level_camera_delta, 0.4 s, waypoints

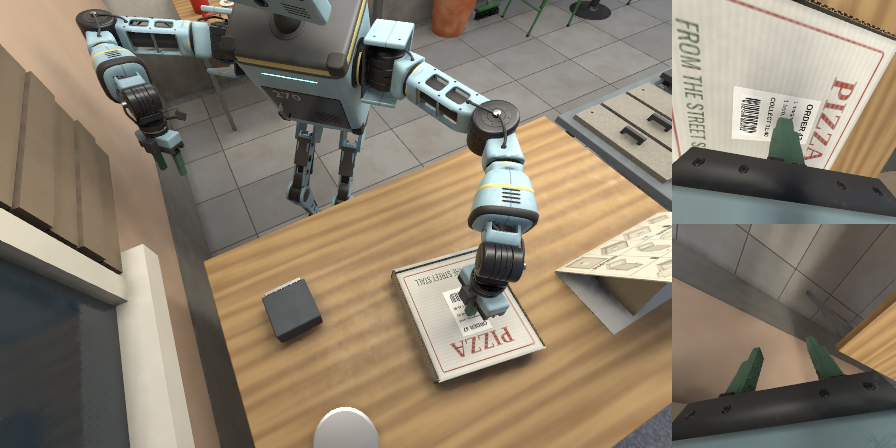R -521 673 615, -7 98 -21, 94 -1 -33, 60. L 294 756 203, 3 98 -18, 26 -18 -95, 0. Base. Camera 835, -4 86 52, 100 4 0

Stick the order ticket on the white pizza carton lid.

R500501499500500500500 L504514481500500500500 B500500500
